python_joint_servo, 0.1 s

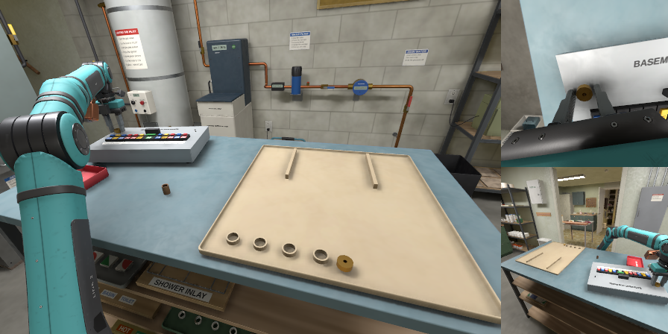R joints -58 33 53 0 94 -160, 545 774 965, -1 0 -100, 61 -79 -1, 36. Base. Camera 191 -280 1268, 66 57 -49, 63 -78 -6
arm.servo_j([-1.011, 0.581, 0.921, 0.005, 1.634, -2.786])
arm.gripper.move(0.036)
base.move(0.000, 0.000, 0.000)

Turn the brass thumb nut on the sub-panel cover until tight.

arm.servo_j([-1.010, 0.583, 0.918, 0.004, 1.638, -2.798])
